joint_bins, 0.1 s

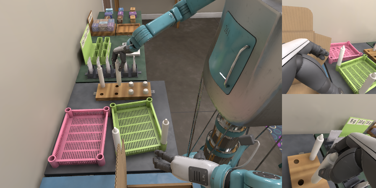R joints 31 46 -54 101 11 -73 105, 496 -295 174, 22 20 -95, 68 -74 0, 17, tips 15 31 125, 21 63 125, 4 63 125. L joints -31 28 23 128 78 -59 10, 296 251 265, 1 -74 -67, -100 -1 -1, 96, tips 15 12 123, 21 -106 124, 4 -106 125. Torso joints 488. Base. Camera 402 525 742, -2 -74 -68, -100 4 -1

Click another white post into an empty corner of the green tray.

127 129 121 138 124 125 130 5 128 128 128 128 128 128 128 128 128 128 128 128 128 128 128 128 255 128 128 128 128 128 128 128 128 128 128 128 128 128
